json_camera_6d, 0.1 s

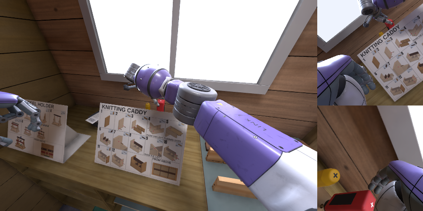R 5 -27 613, 48 81 34, 25 -50 83, 64, tips 15 7 125, 21 86 125, 4 86 125, -12 87 122. L -336 66 256, 0 85 53, -31 50 -81, 32, tips 15 -23 124, 23 -70 125, 6 -70 125, -10 -40 66. Base. Head -16 32. Camera 527, 0 -85 -53
{"right": {"position": [0.005, -0.027, 0.613], "rotation": [-0.839, 0.319, 0.441, 0.246, -0.500, 0.830], "gripper": 0.064, "thumb": [0.015, 0.007, 0.125], "index": [0.021, 0.086, 0.125], "middle": [0.004, 0.086, 0.125], "ring": [-0.012, 0.087, 0.122]}, "left": {"position": [-0.336, 0.066, 0.256], "rotation": [0.950, 0.167, -0.265, -0.313, 0.501, -0.806], "gripper": 0.032, "thumb": [0.015, -0.023, 0.124], "index": [0.023, -0.070, 0.125], "middle": [0.006, -0.070, 0.125], "ring": [-0.010, -0.040, 0.066]}, "base": [0.000, 0.000, 0.000], "head": [-0.286, 0.557]}

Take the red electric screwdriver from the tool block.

{"right": {"position": [0.005, -0.004, 0.628], "rotation": [-0.840, 0.318, 0.440, 0.245, -0.501, 0.830], "gripper": 0.063, "thumb": [0.015, 0.007, 0.124], "index": [0.021, 0.086, 0.125], "middle": [0.004, 0.086, 0.125], "ring": [-0.012, 0.087, 0.122]}, "left": {"position": [-0.336, 0.066, 0.257], "rotation": [0.950, 0.168, -0.263, -0.312, 0.502, -0.806], "gripper": 0.032, "thumb": [0.015, -0.023, 0.124], "index": [0.023, -0.071, 0.126], "middle": [0.006, -0.070, 0.125], "ring": [-0.010, -0.040, 0.066]}, "base": [0.000, 0.000, 0.000], "head": [-0.286, 0.558]}
